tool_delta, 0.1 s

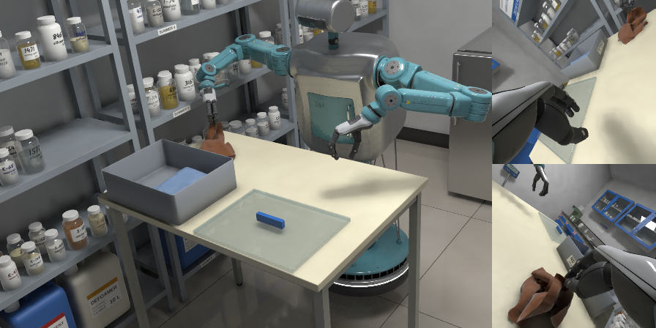R -224 829 2100, 1 94 -35, 3 -35 -94, 0, tips 19 46 122, 24 54 125, 5 48 122. L 216 802 1634, -18 98 -2, 98 18 10, 34, tips 15 -22 125, 21 -72 126, 4 -72 126. Base. Camera 953, -5 44 90, 99 12 0

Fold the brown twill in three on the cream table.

R500527478505499503500t499521490i495481491m500497498 L503494494503501506501t500500500i500499500m500499500 B500500500
